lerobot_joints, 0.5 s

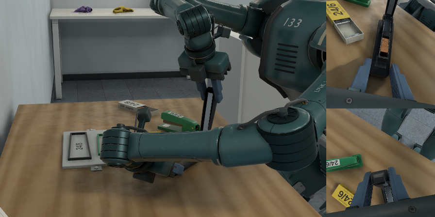R joints 105 5 -95 100 -55 101 -131, 285 -2 139, -32 -32 -89, -71 70 1, 28. L joints 68 39 -83 74 -46 93 -103, 411 130 16, -60 -61 -51, -72 70 1, 33. Torso joints 247. Base. Camera 613 1060 445, -18 -94 -29, -98 19 1
{"right_j1.pos": 105.2, "right_j2.pos": 4.8, "right_j3.pos": -95.2, "right_j4.pos": 99.8, "right_j5.pos": -55.4, "right_j6.pos": 101.4, "right_j7.pos": -131.3, "right_grip.pos": 26, "left_j1.pos": 68.4, "left_j2.pos": 39.4, "left_j3.pos": -82.5, "left_j4.pos": 74.3, "left_j5.pos": -46.1, "left_j6.pos": 92.7, "left_j7.pos": -103.2, "left_grip.pos": 30, "t1.pos": 247.4, "forward.pos": 0.0, "left.pos": 0.0, "turn_left.pos": 0.0}

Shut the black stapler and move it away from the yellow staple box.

{"right_j1.pos": 105.5, "right_j2.pos": -1.5, "right_j3.pos": -94.8, "right_j4.pos": 86.4, "right_j5.pos": -63.5, "right_j6.pos": 96.9, "right_j7.pos": -138.6, "right_grip.pos": 22, "left_j1.pos": 68.3, "left_j2.pos": 39.5, "left_j3.pos": -82.4, "left_j4.pos": 74.5, "left_j5.pos": -46.0, "left_j6.pos": 92.5, "left_j7.pos": -103.4, "left_grip.pos": 18, "t1.pos": 247.2, "forward.pos": -0.2, "left.pos": 0.0, "turn_left.pos": 0.0}
